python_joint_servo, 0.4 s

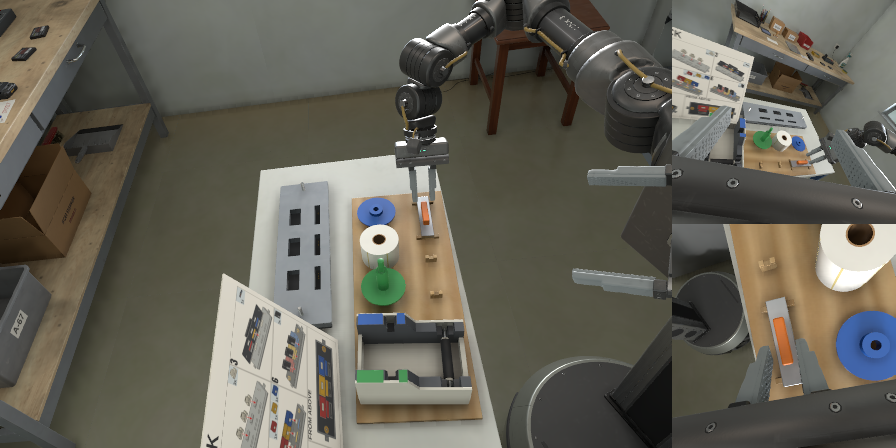R joints 74 104 -87 117 -59 20 -139, 299 -519 924, 20 42 -89, 90 -44 -1, 26. L joints 167 3 -114 144 -22 -40 25, 348 -90 1288, 59 -75 -29, -68 -66 31, 110. Torso joints 732. Camera 704 133 1738, -19 -63 -75, -90 42 -13
right.servo_j([1.291, 1.822, -1.520, 2.041, -1.038, 0.341, -2.418])
right.gripper.move(0.026)
left.servo_j([2.922, 0.056, -1.987, 2.510, -0.387, -0.694, 0.436])
left.gripper.move(0.110)
torso.move(0.732)

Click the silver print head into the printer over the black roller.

right.servo_j([1.257, 1.793, -1.617, 2.045, -0.898, 0.294, -2.433])
left.servo_j([2.922, 0.057, -1.987, 2.511, -0.387, -0.695, 0.436])
